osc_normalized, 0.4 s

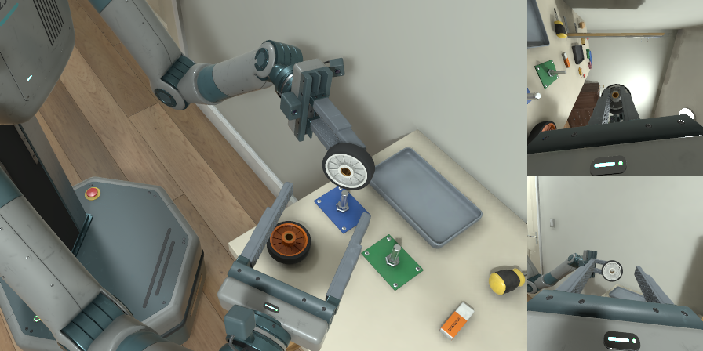R 616 -238 1034, 28 96 9, 96 -28 -1, 95. L 649 -108 990, 57 -82 11, 3 15 99, 23. Camera 614 -619 1619, -12 58 -81, 98 18 -1

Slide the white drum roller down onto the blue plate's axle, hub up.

[-0.042, -0.106, -0.080, -0.419, 0.125, -0.030, -0.70, 0.005, 0.068, -0.040, 0.422, -0.139, -0.018, 1.00]
